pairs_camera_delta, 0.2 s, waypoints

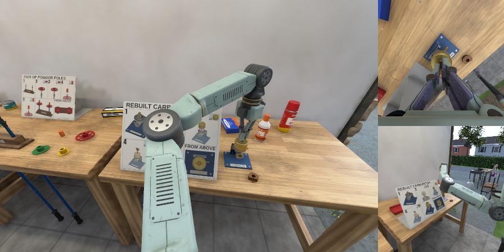R 228 39 625, 0 85 53, 53 45 -72, 3. Base. Head 4 32. Camera 513, 0 -85 -53

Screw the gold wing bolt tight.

position x=+1 y=+0 z=+0 rotation rx=-0.2 ry=+23.3 rz=+14.6 grip=-3 | base forward=+0 left=+0 turn_left=+0.0
